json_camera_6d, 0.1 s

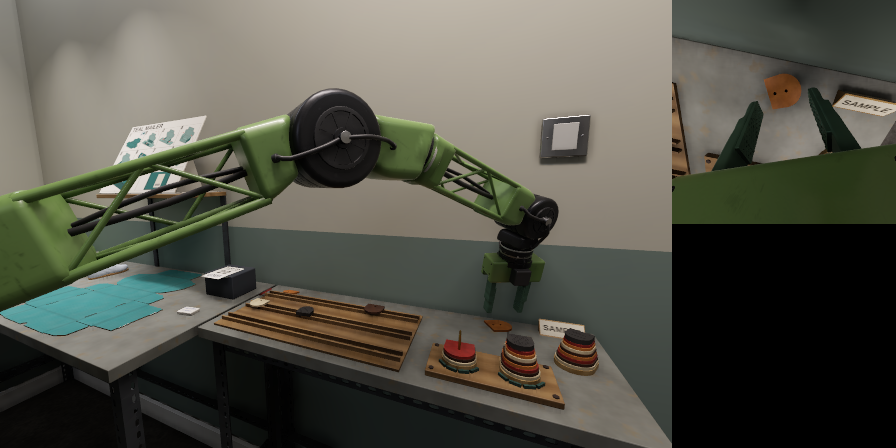R 396 202 715, 2 93 37, 100 -2 -1, 60. Base. Camera 357, -2 -99 -14
{"arm": {"position": [0.396, 0.202, 0.715], "rotation": [0.005, -0.372, 0.928, 1.000, -0.018, -0.012], "gripper": 0.060}, "base": [0.000, 0.000, 0.000]}

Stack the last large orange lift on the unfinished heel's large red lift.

{"arm": {"position": [0.396, 0.202, 0.715], "rotation": [-0.001, -0.372, 0.928, 1.000, -0.020, -0.007], "gripper": 0.060}, "base": [0.000, 0.000, 0.000]}
